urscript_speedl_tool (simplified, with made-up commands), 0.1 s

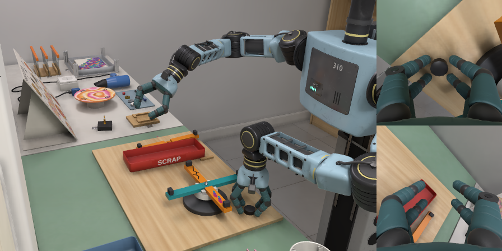R -126 496 1148, -60 64 -48, -80 -47 38, 44, tips 19 -30 131, 19 30 131, -19 30 131, -19 -30 131. L 188 669 882, 1 100 0, -98 1 21, 29, tips 19 23 131, 19 -22 131, -19 -21 131, -19 21 131. Base. Camera 697, 1 43 90, 100 -2 0

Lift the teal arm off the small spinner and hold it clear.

right: speedl(in_tool([0.000, 0.000, 0.000, 0.00, 0.00, 0.00]), a=5)
right: rq_move(155)
right: set_thumb([0.000, 0.000, 0.000])
right: set_index([0.000, 0.000, 0.000])
right: set_middle([0.000, 0.000, 0.000])
right: set_ring([0.000, 0.000, 0.000])
left: speedl(in_tool([0.000, 0.000, 0.000, 0.00, 0.00, 0.00]), a=5)
left: rq_move(192)
left: set_thumb([0.000, 0.000, 0.000])
left: set_index([0.000, 0.000, 0.000])
left: set_middle([0.000, 0.000, 0.000])
left: set_ring([0.000, 0.000, 0.000])
set_base([0.000, 0.000, 0.00])
